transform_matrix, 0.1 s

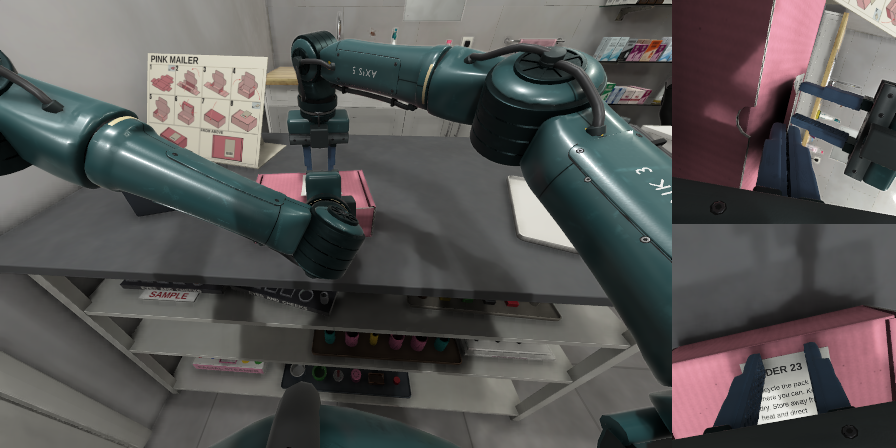R 605 -36 87, 14 0 -99, -4 -100 0, 35. L 500 -33 90, 95 -3 -31, 31 -1 95, 0. Camera 114 -10 331, 77 -10 -63, -12 -99 0
right matrix: 0.989 -0.038 0.141 0.605 -0.039 -0.999 -0.002 -0.036 0.140 -0.004 -0.990 0.087; gripper: 0.035
left matrix: 0.036 0.307 0.951 0.500 0.999 -0.013 -0.034 -0.033 0.002 0.952 -0.307 0.090; gripper: 0.000

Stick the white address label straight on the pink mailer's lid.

right matrix: 0.990 -0.037 0.136 0.605 -0.038 -0.999 0.001 -0.036 0.136 -0.006 -0.991 0.082
left matrix: 0.037 0.308 0.951 0.500 0.999 -0.013 -0.034 -0.033 0.002 0.951 -0.308 0.095; gripper: 0.014
